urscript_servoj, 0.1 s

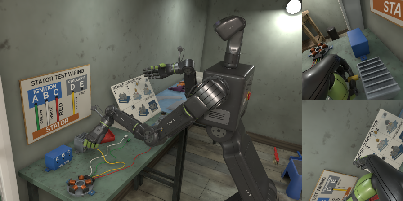R joints 41 16 -34 142 2 -99 139, 469 -59 1188, 68 73 -7, 66 -66 -36, 96, tips 15 -12 123, 21 106 124, 4 106 125, -13 107 122, -28 104 102. L joints 39 2 -17 60 -29 -93 113, 607 275 810, 33 4 -94, 11 -99 -1, 1, tips 16 -35 106, 18 -57 108, 6 -45 64, -10 -43 56, -22 -41 51. Torso joints 450. Base. Camera -193 1130 1511, 44 -83 -35, -87 -49 6
servoj([0.7092, 0.2765, -0.5975, 2.4729, 0.0308, -1.7358, 2.4176]) # right
rq_move(0) # right
set_thumb([0.015, -0.012, 0.123]) # right
set_index([0.021, 0.106, 0.124]) # right
set_middle([0.004, 0.106, 0.125]) # right
set_ring([-0.013, 0.107, 0.122]) # right
set_little([-0.028, 0.104, 0.102]) # right
servoj([0.6729, 0.0426, -0.3004, 1.0528, -0.5071, -1.6164, 1.9675]) # left
rq_move(252) # left
set_thumb([0.016, -0.035, 0.106]) # left
set_index([0.018, -0.057, 0.108]) # left
set_middle([0.006, -0.045, 0.064]) # left
set_ring([-0.010, -0.043, 0.056]) # left
set_little([-0.022, -0.041, 0.051]) # left
set_torso([0.450])
set_base([0.000, 0.000, 0.0000])

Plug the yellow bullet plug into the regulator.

servoj([0.7091, 0.2766, -0.5973, 2.4715, 0.0312, -1.7345, 2.4176]) # right
servoj([0.6837, 0.0370, -0.3012, 1.0322, -0.5085, -1.6088, 1.9727]) # left
rq_move(255) # left
set_thumb([0.020, -0.055, 0.093]) # left
set_index([0.023, -0.037, 0.093]) # left
set_ring([-0.010, -0.043, 0.057]) # left
set_little([-0.021, -0.041, 0.051]) # left
set_base([0.000, 0.000, -0.0002])
